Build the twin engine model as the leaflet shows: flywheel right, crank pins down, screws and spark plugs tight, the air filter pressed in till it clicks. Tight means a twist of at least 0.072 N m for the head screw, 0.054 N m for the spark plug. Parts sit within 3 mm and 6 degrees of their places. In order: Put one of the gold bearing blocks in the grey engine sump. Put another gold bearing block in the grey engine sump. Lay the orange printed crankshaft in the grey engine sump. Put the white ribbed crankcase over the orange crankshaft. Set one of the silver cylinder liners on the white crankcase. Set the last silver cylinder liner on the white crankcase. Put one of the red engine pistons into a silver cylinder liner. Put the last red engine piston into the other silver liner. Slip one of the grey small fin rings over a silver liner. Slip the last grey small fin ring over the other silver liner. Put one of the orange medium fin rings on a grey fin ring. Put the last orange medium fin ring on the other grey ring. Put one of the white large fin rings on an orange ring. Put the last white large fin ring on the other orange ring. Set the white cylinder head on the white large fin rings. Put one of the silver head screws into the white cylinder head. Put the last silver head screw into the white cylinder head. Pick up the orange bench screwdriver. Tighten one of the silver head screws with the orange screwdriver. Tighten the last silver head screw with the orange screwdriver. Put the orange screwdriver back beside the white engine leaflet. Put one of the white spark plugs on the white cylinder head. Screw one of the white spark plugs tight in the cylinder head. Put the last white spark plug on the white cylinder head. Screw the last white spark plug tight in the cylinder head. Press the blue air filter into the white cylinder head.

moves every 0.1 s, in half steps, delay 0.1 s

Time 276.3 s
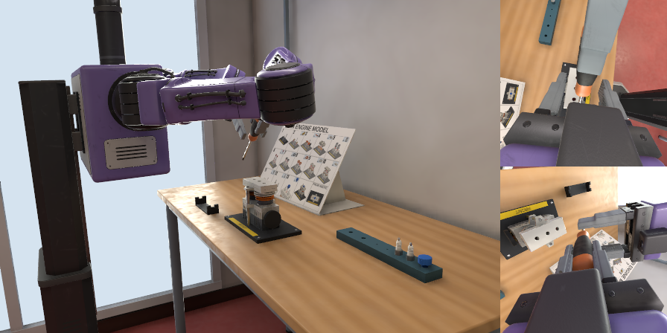C511 R503530539469570564469429563029e515506422 L501538544529573438410500457054e419496630

hold
hold
L500500500500500500460
L500498500500500500460
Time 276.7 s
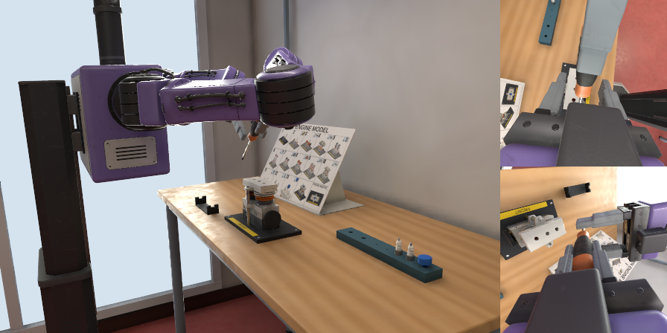C511 R503530539469570564469429563029e515506421 L501538543530573438410500457033e419496630

L500498500500500500460
R498500501 L501500502500500500490
L501500502500500500490
L500500500500500500490
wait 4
R498500501500500500527
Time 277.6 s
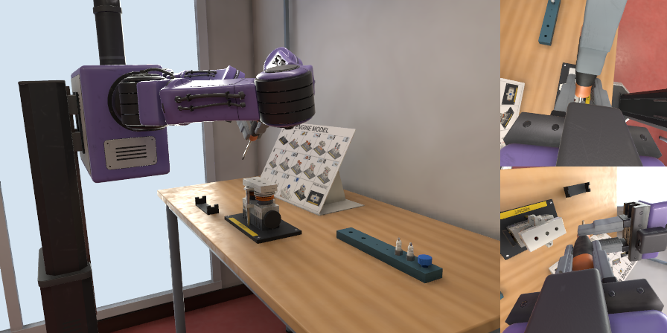C511 R503530539469570564469429563029e515506421 L501538543529573438410500457027e419496630

hold
hold
hold
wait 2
R502492492
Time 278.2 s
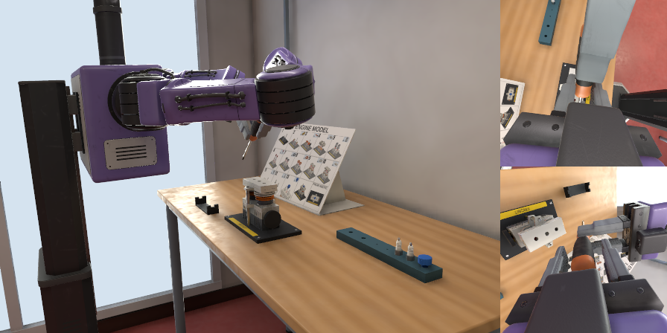C511 R503530539469570564469429563056e515506422 L501538543529573438410500457027e419496630

R510478478
R523456457497502499500 L502506508503490501500
R539436431497506499500 L506518522506472503500
R564440415491518496500 L510538545511444507500e478472501
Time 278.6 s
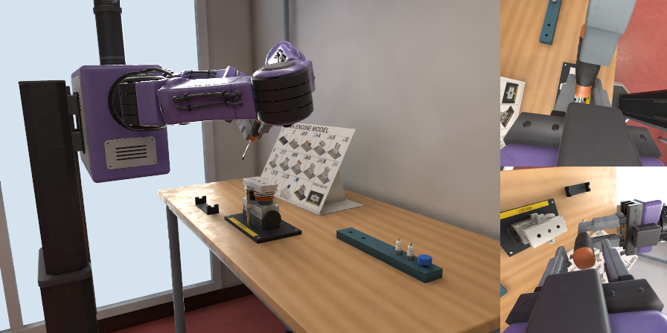C511 R507523532471571564470430565056e512504417 L501540546534575443414500449027e418495630

R594472407480540493500 L515558570515414514500e479454496
R618510409470560492500 L516574588518392520500e494450490
R633536410462574494500 L516582599517378525500
R637548410460580498500 L514584605513374527500
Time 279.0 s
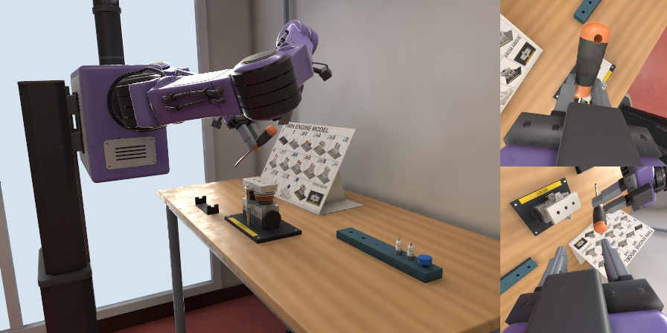C511 R526524516494582557492443581056e506502408 L504552560549584477459498409027e417487629

R638550407459582501500 L512584606508372530500e554456462
R637552405458582503500 L507584604504370530500e566468458
R634552404458582508500 L503584602499370531500e570484457
R631550406460582514500 L499584599494370529500e567494459
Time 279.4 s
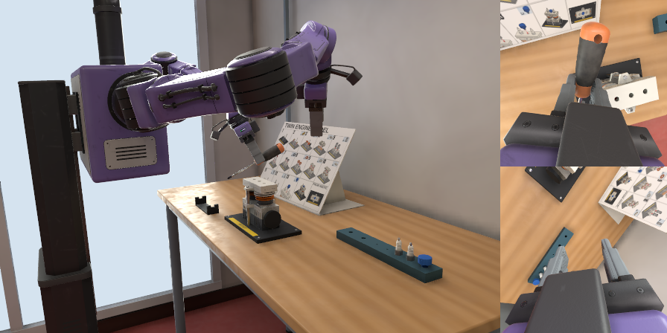C511 R546531503511592538529460587056e505500408 L505565575540592508524498403027e426482623

R628550406462582517500 L499586595488372528500e561508465
R625550408464580521500 L499584591482372524500e551518473
R618556409467580523500 L499584586477372520500e542536485
R607570418473574525500 L501582582474372515500e529542495
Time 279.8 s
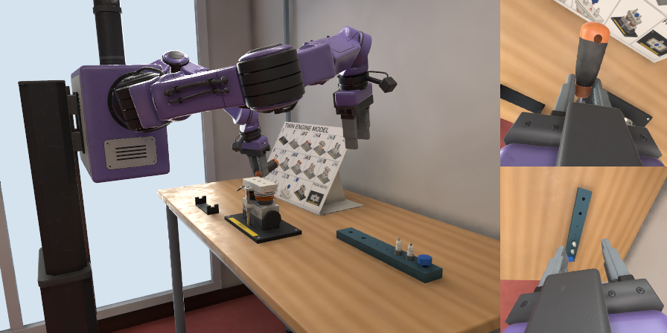C511 R569541485509599510574486566056e510499415 L505581592510598519589500454027e436484618

R591594429479564524500 L502582580471374510500e519554505
R569618447485548518500 L505582578471378503500e509556511
R542638464490530510500 L507582572473384497500e502558515
R521644481493516504500e513552518 L506578559479406496500e502552511
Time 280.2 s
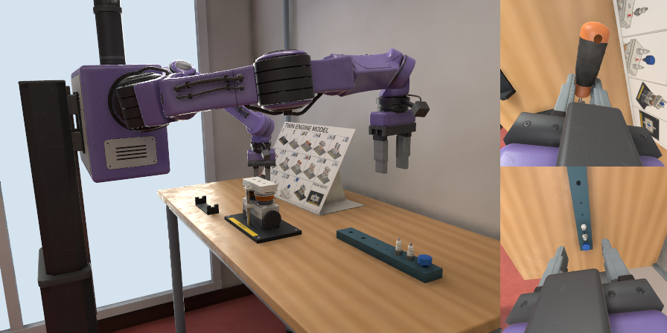C511 R580561477500600501589500545056e515502423 L506595605498600504597500523027e438494619

R507640492 L503566537486438496500e504548507
R501620495 L501550518494470497500
R499592498 L501528506
R499560498
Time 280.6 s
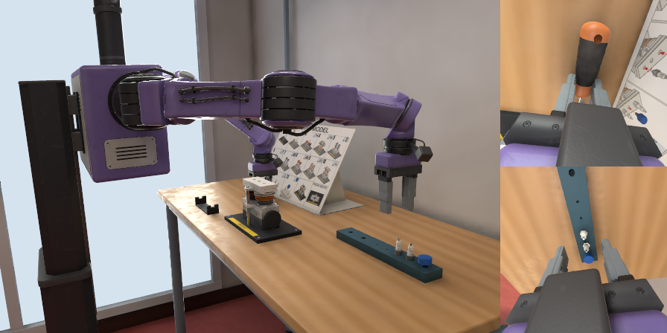C511 R581580476499600499590501543056e516510425 L507603609499600500591501542027e439500620

R498532501502500499500
hold
hold
hold
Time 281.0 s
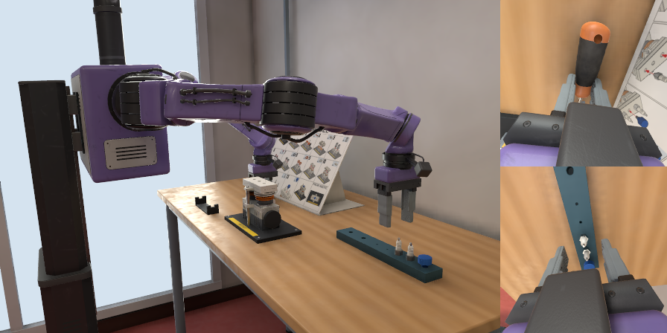C511 R581582476500600500590500543056e516511425 L507603609500600500591500542027e439500620

hold
L499502498
L499504498
L499508498
L500508500
L500510500
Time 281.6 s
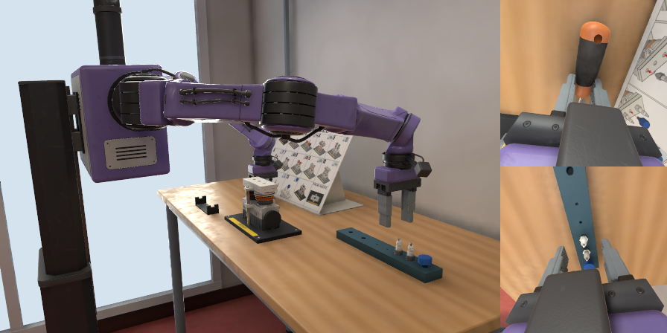C511 R580582476500600500590500543056e516511425 L507604608499600501591500542027e439501619

L500500500500500500500
hold
hold
hold
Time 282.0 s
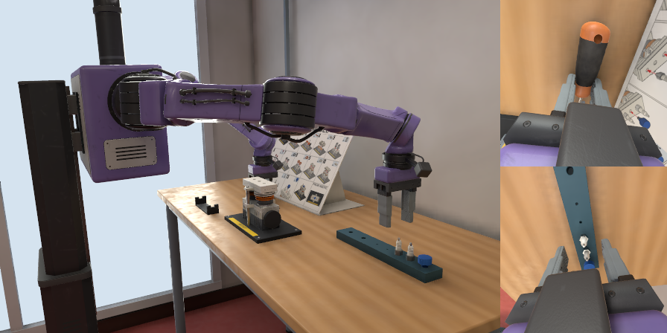C511 R581583476500600500590500543056e516511425 L507604608499600501591501542027e440500619

L500500500499500498500
hold
R500500500500500500470 L500500500499500498523
R502514492
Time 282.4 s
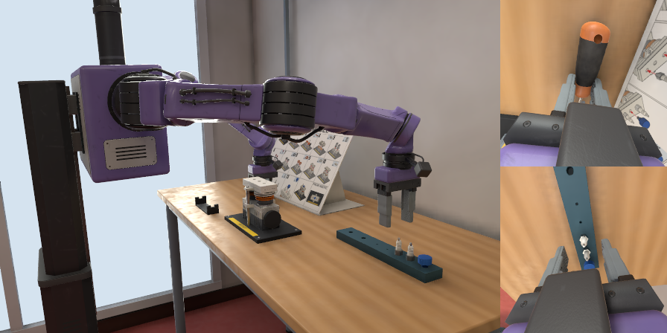C511 R580582476500600500590500543032e516511425 L507604608500600500591500542045e439500620

R505532481
R506552478
R504562484 L500498500
R500562493 L500482500
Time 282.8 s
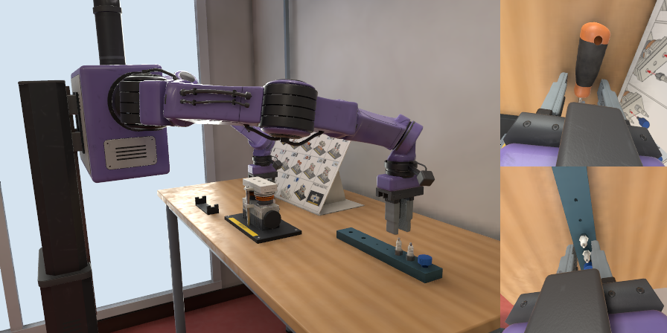C511 R581591474500600500590500543026e516513425 L507604608500600500591500542050e439500620

R501554497 L500460500
R500536500 L500446500
L500444500
L500460500
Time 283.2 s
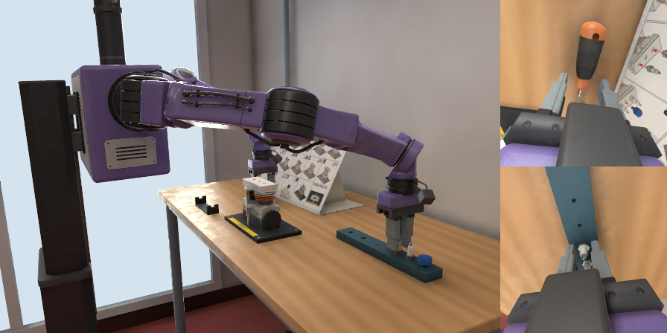C511 R581597473500600500590500543026e517516427 L507597608500600500591500542050e437496620

hold
hold
hold
R500500500500500500474
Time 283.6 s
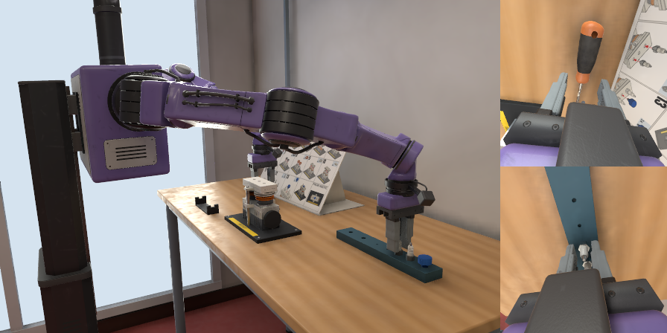C511 R581597473500600500590500543025e517516427 L507594609500600500591500542050e437494620

hold
hold
hold
R498498501 L497500499
R498480501 L483488498500516500500e482498513
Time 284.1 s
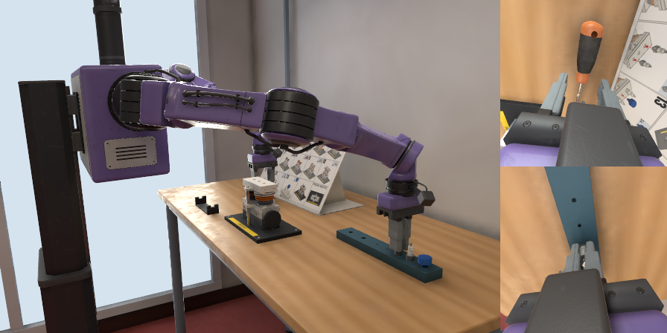C511 R581597473500600500590500543011e516516427 L507594608500600500591500542050e437494620

R498456501500498500500 L464470498500538500500e461488525
R489418509500488500500e493474479 L435444496500570500500e428476539
R477388520500476500500e492466474 L408422493500598500500e400466546
R455380542500452500500 L390408489500618500500e377470547
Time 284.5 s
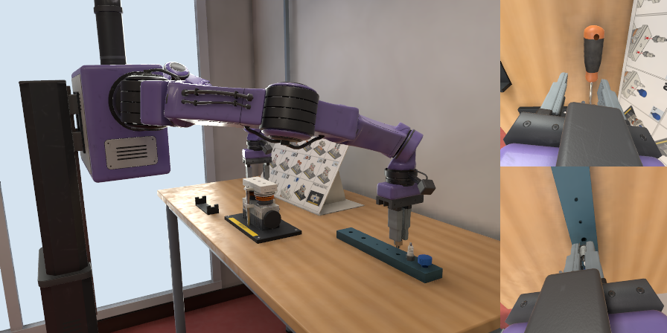C511 R580586475500600500588500548011e516512424 L498587608500600500599500510050e427491626

R433390564500426500500 L383400489499628503500e364478544
R412418583498402501500 L387404489499626503500e368492535
R400446594498388501500 L395412489499618503500e376504525
R394468600499380503500 L414430491499594503500e401510516
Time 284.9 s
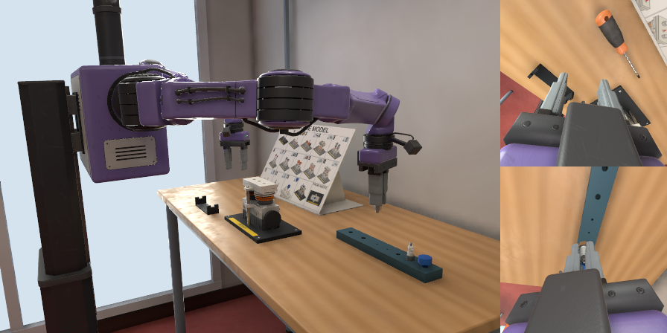C511 R567570487501600500554500584011e515507422 L479570606501600500581499442050e404488633

R390478602499376503500 L437448495501570502500
R390482605501376502500 L463470496502542503500
R390482602501376502500e518504543 L482486497
R391482604501378502500e520506551
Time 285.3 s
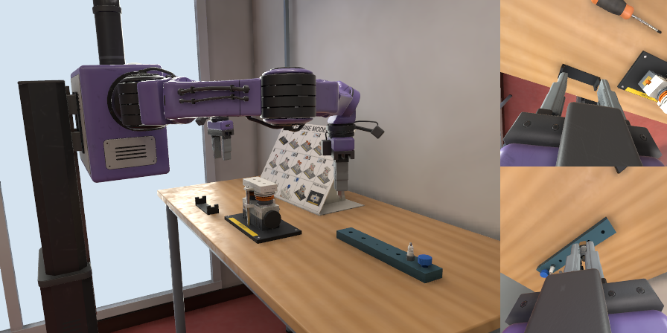C511 R549567504500600500485500599011e517507427 L471563605500600500559500419050e394490634

R392482601501378502500e520508562
R390482602500378500500e519506572
R390482602500378500500e518510580
R390482602500378500500e516512588
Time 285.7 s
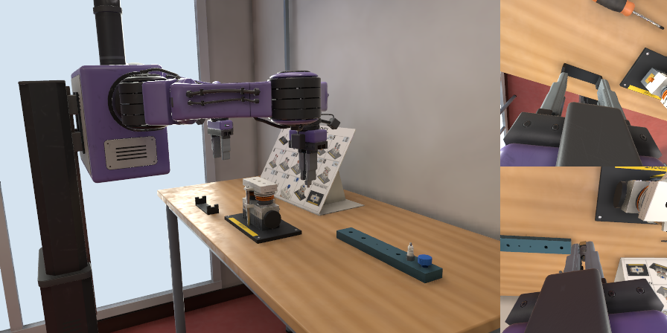C511 R528563524500600500418501557011e520508438 L471563605500600500558501419050e394490634

R392482601501378502500e511514600
R393482603501378502500e506514603
R392482601501378502500e498516614
R396488596500386500500e492518611
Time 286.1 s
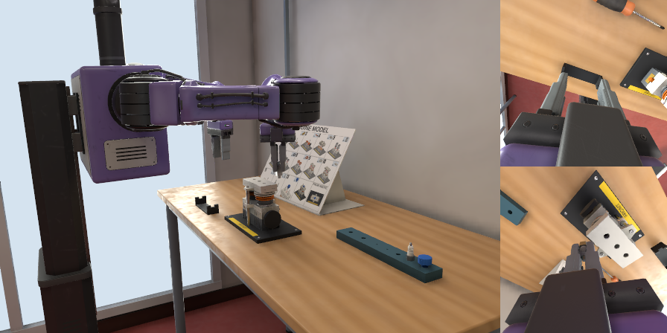C511 R513561539500600500400500498011e522510456 L471563605500600500559501419050e394490634

R406494586500396500500e486524600
R432510562500426500500
R461526536503456501500
R485528513
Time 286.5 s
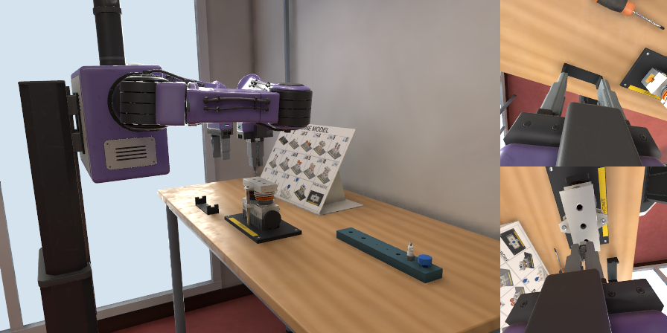C511 R499562551500600500414500450011e520514470 L471564606500600500559500419050e394490634

R497518502
hold
hold
hold
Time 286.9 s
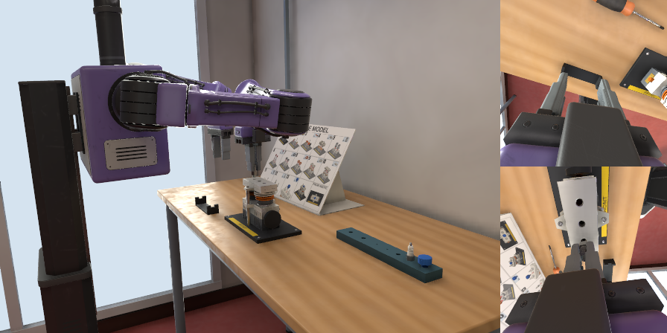C511 R499564551500600500414500449011e519516470 L471563605500600500559501419050e394490634

hold
hold
R501504497
R501508497498500501500
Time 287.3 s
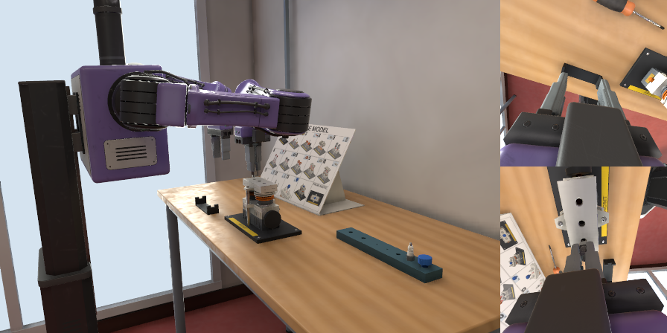C511 R499564551500600500414500449011e519516470 L471563605500600500559500419050e394490634

R501512497
R500512500
R500512500
R500510500
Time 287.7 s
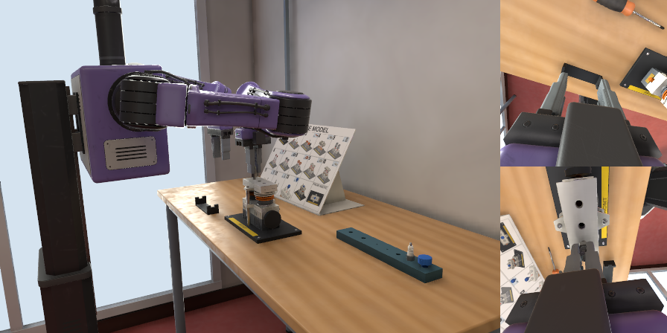C511 R499566551500600499414499449011e519517470 L471563605500600500559500419050e394490634

hold
R500504500
hold
hold
R500502500500548500500e502488499
